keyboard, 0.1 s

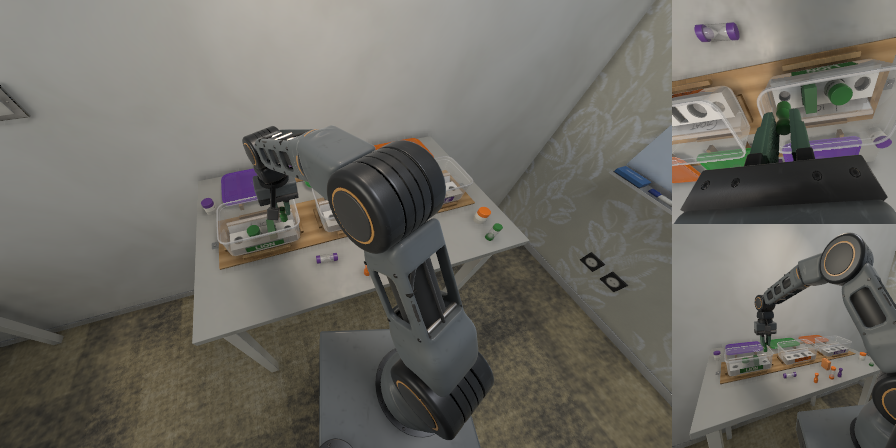R -145 499 440, 0 100 -1, -95 0 -30, 17. Base. Head -2 52. Camera 642, 0 79 61, 100 0 0

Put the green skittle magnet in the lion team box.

> a1 f13 w2 x4
